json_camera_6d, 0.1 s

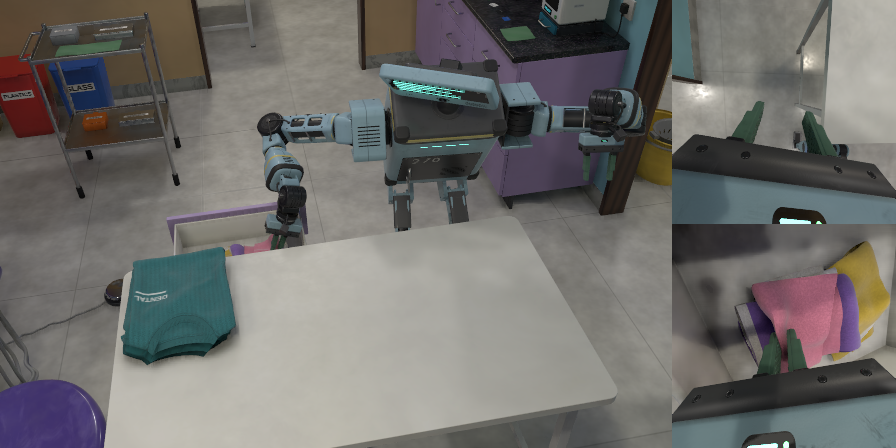R -200 86 2159, -30 83 47, -93 -15 -33, 10. L 748 -137 1862, 3 94 33, -100 2 5, 55. Base. Camera 2172, -5 -76 -65
{"right": {"position": [-0.200, 0.086, 2.159], "rotation": [0.207, 0.533, -0.821, -0.931, -0.150, -0.332], "gripper": 0.010}, "left": {"position": [0.748, -0.137, 1.862], "rotation": [-0.044, 0.327, -0.944, -0.999, 0.015, 0.052], "gripper": 0.055}, "base": [0.000, 0.000, 0.000]}

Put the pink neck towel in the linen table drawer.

{"right": {"position": [-0.199, 0.086, 2.159], "rotation": [0.208, 0.534, -0.820, -0.928, -0.157, -0.337], "gripper": 0.008}, "left": {"position": [0.748, -0.137, 1.862], "rotation": [-0.043, 0.328, -0.944, -0.999, 0.017, 0.051], "gripper": 0.055}, "base": [0.000, 0.000, 0.000]}
